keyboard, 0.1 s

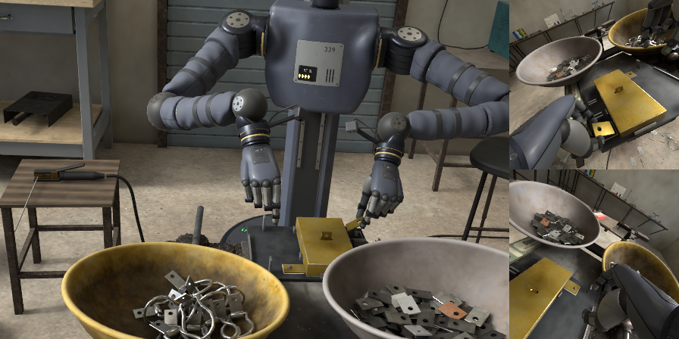R 74 566 1041, 17 98 -3, 10 -5 -99, 24, tips 15 19 124, 15 74 125, 6 43 74, -10 40 66, -21 39 59. L 282 628 1145, -30 95 -3, -6 1 100, 13, tips 15 -27 124, 15 -65 126, 7 -45 63, -10 -43 56, -22 -42 51. Base. Camera 1296, 3 42 91, 100 -6 0

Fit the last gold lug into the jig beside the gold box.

L> x13
